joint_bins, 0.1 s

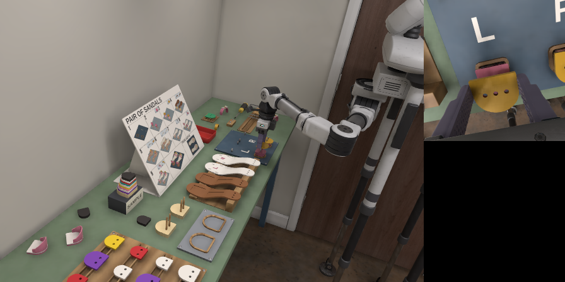R joints -84 87 87 124 -90 -95 -40, 608 152 68, -1 0 -100, 0 -100 0, 54. Torso joints 599. Base. Camera 373 1486 761, 29 -83 -47, -92 -38 11

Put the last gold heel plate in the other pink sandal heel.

128 127 129 128 129 128 128 117 128 128 128 128
